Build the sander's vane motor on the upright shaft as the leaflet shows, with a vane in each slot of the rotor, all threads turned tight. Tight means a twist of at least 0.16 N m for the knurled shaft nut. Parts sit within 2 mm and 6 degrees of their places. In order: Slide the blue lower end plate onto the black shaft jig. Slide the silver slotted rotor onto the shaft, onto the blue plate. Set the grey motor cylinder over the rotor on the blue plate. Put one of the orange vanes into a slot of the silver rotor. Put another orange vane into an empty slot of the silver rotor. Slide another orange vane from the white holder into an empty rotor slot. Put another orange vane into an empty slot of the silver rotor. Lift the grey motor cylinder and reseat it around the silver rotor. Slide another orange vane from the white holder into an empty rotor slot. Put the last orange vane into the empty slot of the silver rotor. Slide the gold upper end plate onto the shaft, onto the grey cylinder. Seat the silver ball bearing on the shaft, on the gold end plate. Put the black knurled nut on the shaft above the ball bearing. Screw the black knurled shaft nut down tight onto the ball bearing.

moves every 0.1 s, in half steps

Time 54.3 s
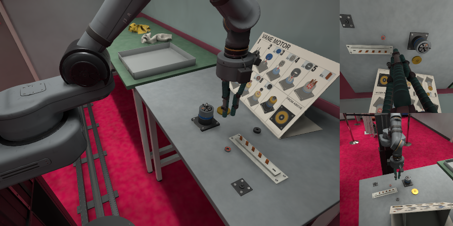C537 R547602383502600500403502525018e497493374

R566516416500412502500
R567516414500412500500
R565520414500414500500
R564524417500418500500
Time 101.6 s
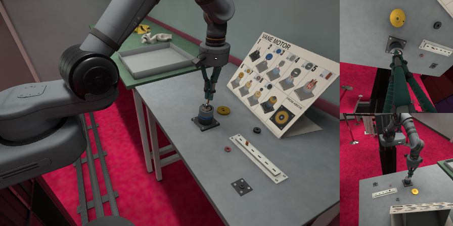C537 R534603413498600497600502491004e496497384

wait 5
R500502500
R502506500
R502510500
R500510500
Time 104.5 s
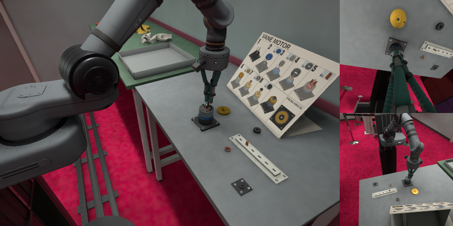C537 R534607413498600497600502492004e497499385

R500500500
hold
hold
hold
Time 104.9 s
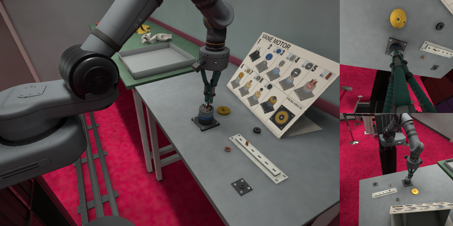C537 R534607413498600497600502492004e497499385

hold
hold
R500500502
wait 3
R500500500
R498498500
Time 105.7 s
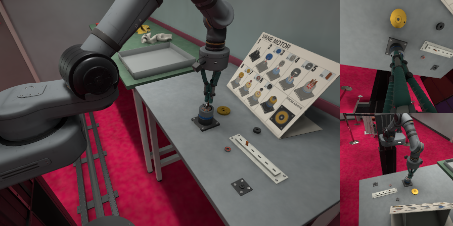C537 R534607413498600497600502492004e497499385

R498500500
R498506500
R500512498
R500500500
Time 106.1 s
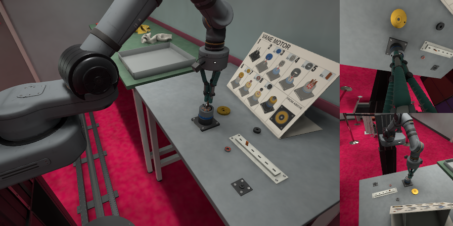C537 R534607413498600497600501492004e497499385

hold
hold
hold
hold
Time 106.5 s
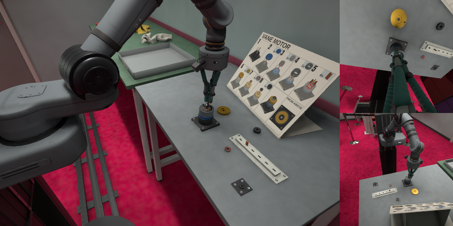C537 R534607413498600497600502492004e497499385

hold
hold
R500500498
hold
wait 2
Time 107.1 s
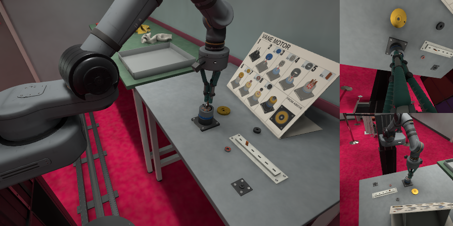C537 R534607413498600497600502492004e497499385

hold
R502498498500502500500
R502500496
R502506498
R500510500
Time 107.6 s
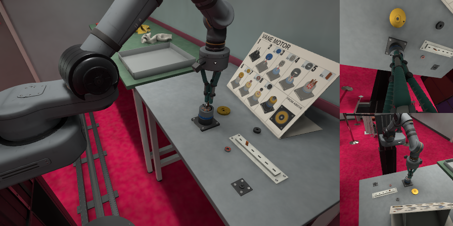C537 R534607413498600497600502491004e497499385

R500500500
hold
hold
hold
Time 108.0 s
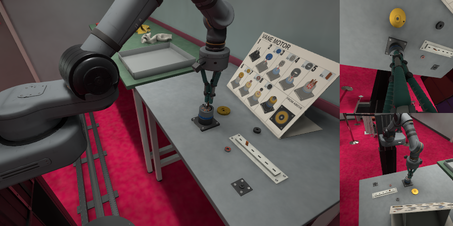C537 R534607413498600497600502491004e497499385

hold
hold
hold
hold
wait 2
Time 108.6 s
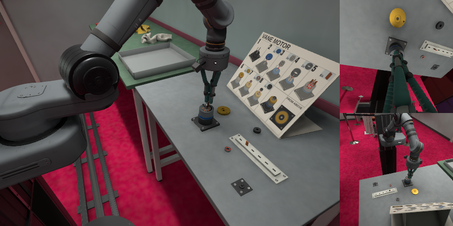C537 R534607413498600497600502491004e497499385

R500498500500502500500
R498500500
R498506500
R500508502
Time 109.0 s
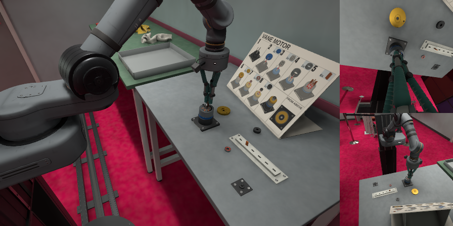C537 R534607413498600497599502490004e497499385

R502508502
R502508502
R500508500
R500506500
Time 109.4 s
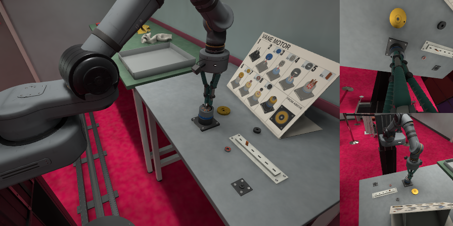C537 R534609413498600497599502490004e498500386

hold
hold
hold
R500500500500500500512
hold
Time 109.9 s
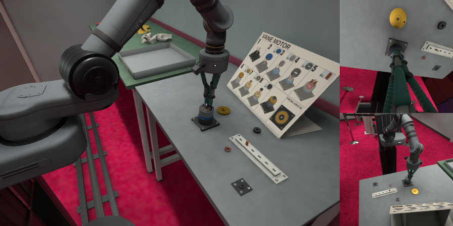C537 R534609413498600497599502490007e498500386

hold
hold
hold
hold
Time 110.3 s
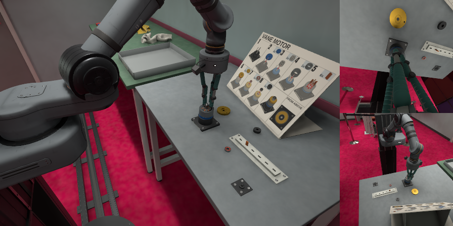C537 R534609413498600497599502490018e498500386

R500490500
R500474500
R505464492500492500500
R516462475502478500500
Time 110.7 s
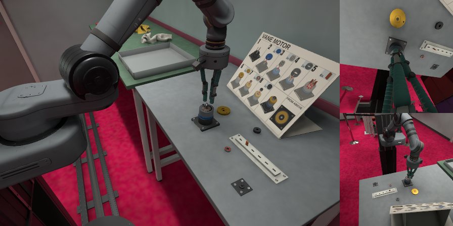C537 R534604412498600497600502492018e497498384

R534472453502464500500
R549488430502454502500
R557506415502446502500
R561516413502442500500
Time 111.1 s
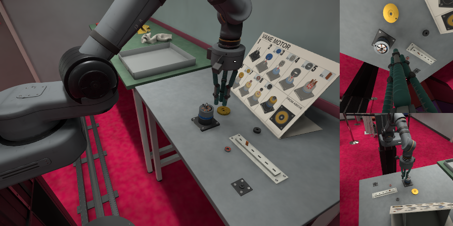C537 R544601399498600498597502525018e501498374

R561522413502440500500
R559530415502440500500
R556538421504442498500
R549546432504446498500
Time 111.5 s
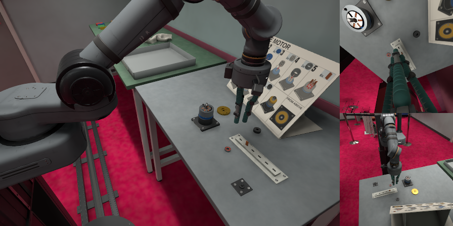C537 R557608380499600500576501564018e510504362

R532544451502456498500
R518538476500468498500
R507526493500482498500
R500512500500492498500
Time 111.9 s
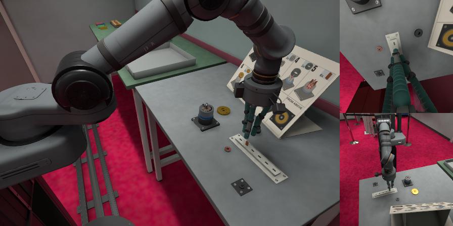C537 R561616373499600500558500581018e515510358

hold
hold
hold
hold
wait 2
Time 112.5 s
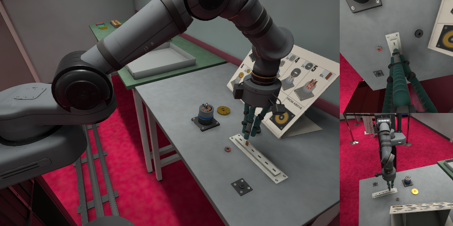C537 R561616373500600500557500582018e514510358

R502518500
R502534502
R500538502
R500530500
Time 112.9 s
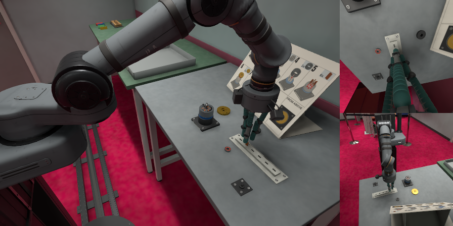C537 R562622374500600500557500582018e516513358

R498518498
hold
R500500500
hold
R500500500500500500482
